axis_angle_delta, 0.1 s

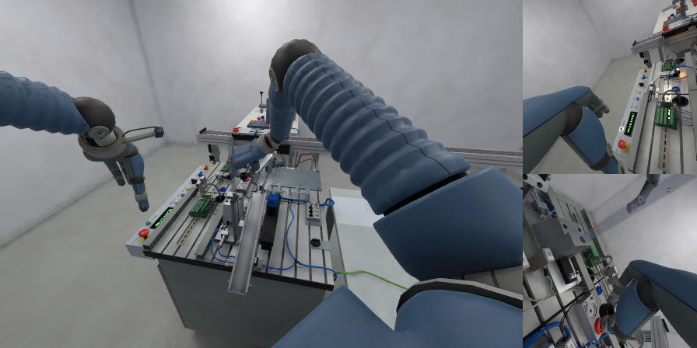R 872 -469 103, 46 -17 -87, 43 90 4, 18, tips 26 44 198, 28 104 200, 11 71 102, -19 69 90. L 772 -15 243, 0 0 -100, -100 0 0, 154, tips 26 17 196, 37 -167 198, 7 -168 200, -22 -169 194. Camera 98 -53 632, 71 -48 -52, -56 -83 0

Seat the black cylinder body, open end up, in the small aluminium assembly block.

right position: -0.1 0.6 -2.2; rotation: 0.77 -0.04 0.64 0.6; gripper: 0.2; thumb: 0.0 1.2 -0.2; index: 0.2 -1.1 -0.3; middle: 0.0 0.0 0.0; ring: 0.0 0.0 0.0
left position: 0.0 0.0 0.0; rotation: -0.44 -0.86 -0.25 0.1
